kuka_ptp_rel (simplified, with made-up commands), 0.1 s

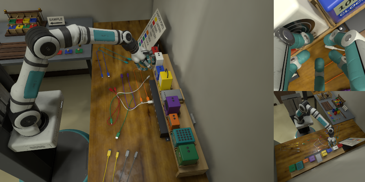R joints -33 29 87 -33 38 -123, 698 312 126, 58 -3 -82, -82 3 -58, 36, tips 0 -29 147, 24 -8 146, 15 20 147, -14 20 147, -24 -8 147. Torso joints 471. Base. Camera 514 -504 906, 8 62 -78, 99 -12 1

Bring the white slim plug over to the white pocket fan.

PTP_REL {A1 -0.02, A2 -0.04, A3 -0.17, A4 0.14, A5 0.20, A6 -0.17}
GRIP(42.4)
